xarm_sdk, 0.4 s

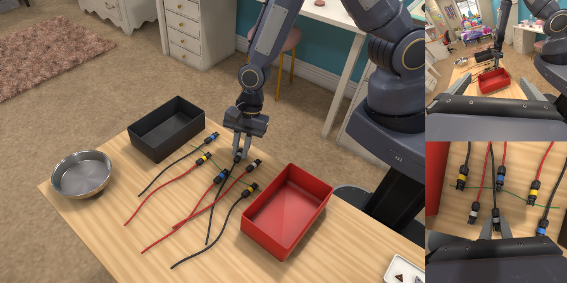R 376 -416 18, 30 10 -95, 30 -95 0, 17. L 467 25 280, -23 -92 -31, -91 31 -26, 110. Camera 843 -86 657, -51 -47 -72, -67 74 -1
right.set_servo_cartesian([376.0, -415.9, 18.2, -179.9, -18.5, 17.7])
right.set_gripper_position(131)
left.set_servo_cartesian([466.8, 24.7, 280.0, -139.8, -66.4, -146.7])
left.set_gripper_position(850)

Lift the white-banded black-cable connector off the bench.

right.set_servo_cartesian([367.6, -415.4, 38.5, -180.1, -18.9, 17.8])
right.set_gripper_position(77)
left.set_servo_cartesian([466.9, 24.8, 279.9, -139.7, -66.4, -146.9])
